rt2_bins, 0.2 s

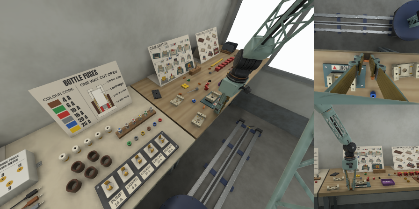R 670 30 29, 0 0 -100, -84 54 0, 22. Base. Camera 55 238 602, 65 24 -72, 35 -94 0

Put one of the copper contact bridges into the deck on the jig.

0 128 128 128 128 128 128 229 128 128 128
